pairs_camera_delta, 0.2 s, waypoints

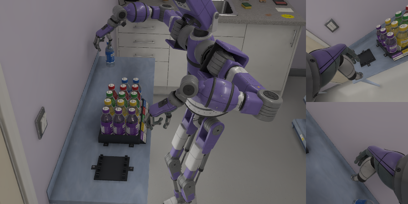R -286 -315 1946, -4 82 57, -92 19 -33, 39, tips 15 20 124, 24 74 126, 6 74 125, -10 40 66. L 20 93 1320, -3 81 58, 100 0 5, 39, tips 15 -20 124, 24 -74 125, 6 -74 125, -10 -40 66. Base. Camera 1082, 3 -82 -58

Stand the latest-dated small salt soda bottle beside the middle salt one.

R: position x=+4 y=-37 z=+53 rotation rx=+0.6 ry=-4.8 rz=-3.6 thumb thumb_x=+0 thumb_y=+0 thumb_z=+0 middle middle_x=+0 middle_y=+0 middle_z=+0 ring ring_x=+0 ring_y=+0 ring_z=-1 | L: position x=+0 y=+0 z=+0 grip=+1 thumb thumb_x=+0 thumb_y=+0 thumb_z=+0 index index_x=+0 index_y=+0 index_z=+0 middle middle_x=+0 middle_y=+0 middle_z=+0 ring ring_x=+0 ring_y=+0 ring_z=+0 | base forward=+0 left=+0 turn_left=+0.0
